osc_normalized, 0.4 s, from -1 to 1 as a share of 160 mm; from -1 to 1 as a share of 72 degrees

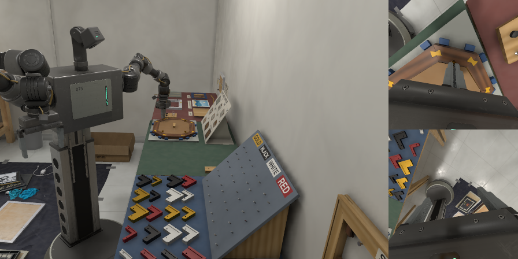R 449 -373 1172, 0 0 -100, 0 -100 0, 110. L -164 744 866, 0 0 -100, 2 100 0, 3. Base. Camera 1447 -756 1643, -61 70 -37, 74 67 5

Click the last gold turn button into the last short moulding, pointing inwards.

[0.000, 0.000, 0.000, 0.000, 0.000, 0.000, -1.00, -0.001, 0.001, -0.012, 0.000, 0.000, 0.000, 1.00, 0.000, 0.000, 0.000]
